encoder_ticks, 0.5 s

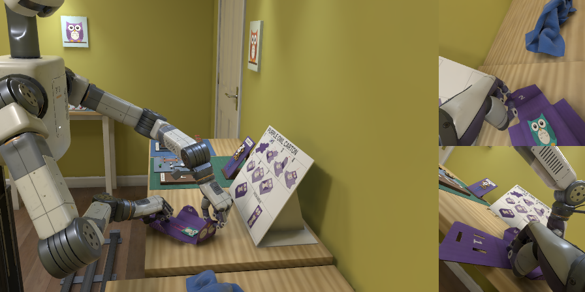R joints 30 33 -93 114 -48 -65 93, 419 6 10, 57 22 -79, 74 28 61, 0, tips 21 44 80, 17 48 125, 6 44 74, -10 40 66, -23 39 59. L joints 63 9 -83 78 50 -57 26, 555 -105 37, -6 7 -100, -68 73 9, 0, tips 18 -42 105, 19 -55 107, 6 -45 63, -10 -43 56, -22 -41 51. Torso joints 723. Base. Camera 389 -1114 593, 17 94 -28, 99 -16 3
2386,2424,993,3349,1497,1303,3108,0,21,44,80,17,48,125,6,44,74,-10,40,66,-23,39,59,2760,2148,1101,2933,2613,1398,2339,0,18,-42,105,19,-55,107,6,-45,63,-10,-43,56,-22,-41,51,723,0,0,2048

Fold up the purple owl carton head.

2385,2424,990,3344,1502,1305,3108,0,22,44,80,19,36,120,6,44,75,-10,40,66,-23,39,59,2727,2229,1098,3048,2513,1479,2404,0,19,-47,102,20,-49,104,6,-45,63,-11,-44,56,-21,-41,51,722,0,0,2048
